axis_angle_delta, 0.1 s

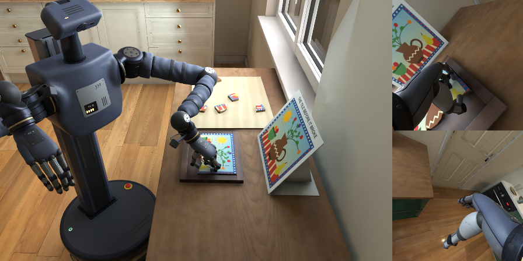R 420 -321 313, 0 0 -100, 100 0 0, 96, tips 15 -12 123, 21 106 124, 4 106 125, -13 107 122, -28 104 102. L 524 161 21, 1 -3 -100, -94 -33 0, 25, tips 16 -19 106, 16 -75 107, 6 -43 70, -10 -41 60, -22 -39 55. Base. Camera 1071 -532 891, -51 60 -61, 77 64 -1

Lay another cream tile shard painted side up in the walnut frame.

right position: 0.0 0.0 0.0
left position: 0.0 0.0 0.1; gripper: 2.5; thumb: 0.0 0.0 0.0; index: 0.0 0.0 0.0; middle: 0.0 0.0 0.2; ring: 0.0 0.0 0.2; little: 0.1 0.0 0.2
